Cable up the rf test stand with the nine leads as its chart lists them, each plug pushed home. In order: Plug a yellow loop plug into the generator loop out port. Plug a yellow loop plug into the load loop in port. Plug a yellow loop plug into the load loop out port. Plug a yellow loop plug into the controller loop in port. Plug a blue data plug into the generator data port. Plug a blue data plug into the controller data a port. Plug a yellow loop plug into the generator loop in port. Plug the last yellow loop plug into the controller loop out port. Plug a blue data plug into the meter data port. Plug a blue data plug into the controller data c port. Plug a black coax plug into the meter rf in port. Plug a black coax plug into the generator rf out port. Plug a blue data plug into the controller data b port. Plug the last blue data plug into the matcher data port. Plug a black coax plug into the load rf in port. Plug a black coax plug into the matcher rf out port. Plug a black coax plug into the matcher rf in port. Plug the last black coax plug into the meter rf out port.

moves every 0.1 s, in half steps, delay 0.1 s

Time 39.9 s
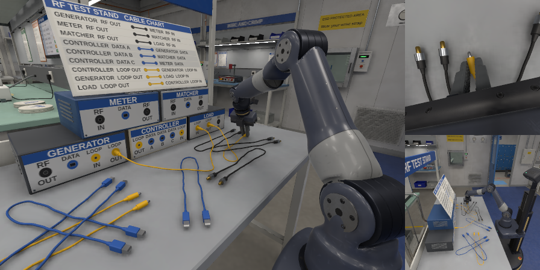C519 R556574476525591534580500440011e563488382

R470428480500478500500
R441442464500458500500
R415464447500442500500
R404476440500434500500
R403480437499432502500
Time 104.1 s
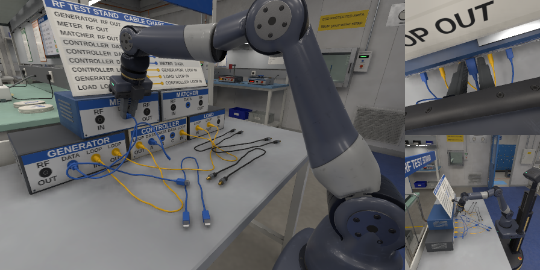C519 R442536405468590528568501573024e535480349

R503496497
R510482494
R519466484
R538458466500510500500
R555462454500522500500
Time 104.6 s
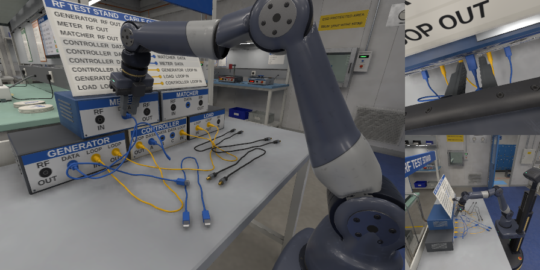C519 R444533403468590529568501573024e537479347

R557486457500544500500
R547516469501564498500
R542532474501572498500
R542534474500576500500
R542532474500574500500
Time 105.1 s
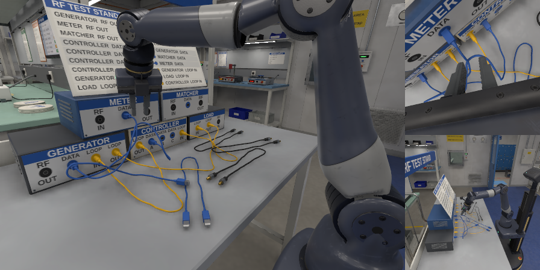C519 R457532394484590540593500536024e544474339

R542532472501574498500
R542532474500574500500
R542534472500576500503
R542532472500574500500
R542530472500574500500
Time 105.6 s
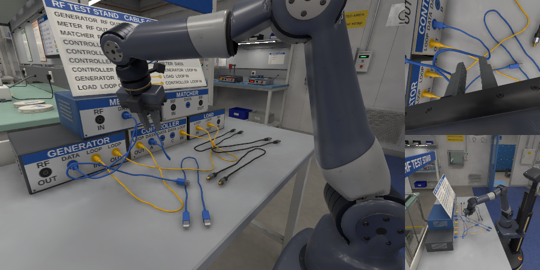C519 R468542386514591540594500467027e540476338

R542532472500574500500
R542534472500574500500
R541532469500574500500
R541532469498574499500
R541532469500574500500
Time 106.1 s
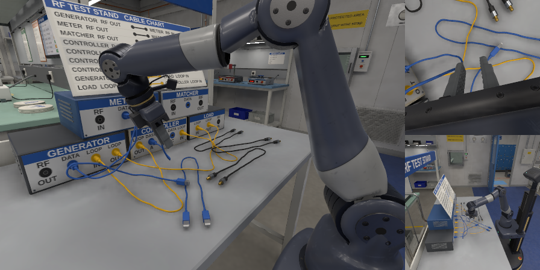C519 R480552377537591520546500411027e535478340

R541534471500574500500
R536538472500568500500
R531544475500560500500
R521546485500536500500
R509542496
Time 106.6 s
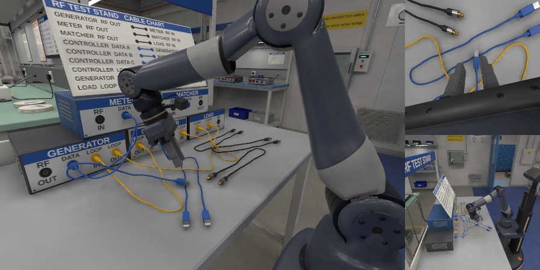C519 R489562371542591495489500401027e537478343

R502526501500502500500
hold
R502500501
hold
R502502499
R507512498
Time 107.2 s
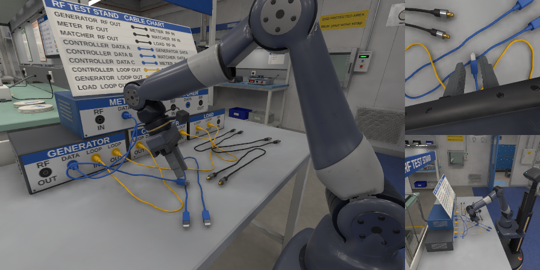C519 R489568370542591493483500401027e535479344

R509524496
R507526498
R503522497
R499512496
R499502496
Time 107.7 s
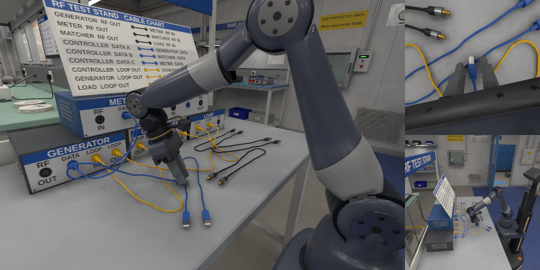C519 R490574369542591493483500401027e534480345

R500496494
R499492489
R497492487
R497494487
R497496489
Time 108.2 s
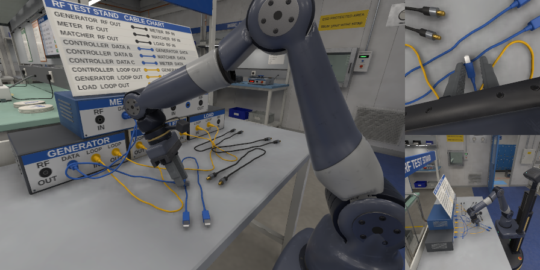C519 R489573367542591493483500401027e534480343

R497496489
R499492496
R501488502
R497488512
R490488516499500502500
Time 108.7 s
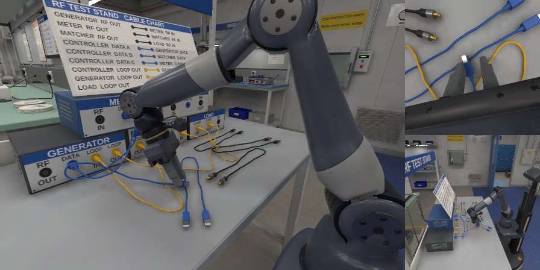C519 R489571366542591493483500401027e534480343

R493492513
hold
hold
hold
hold
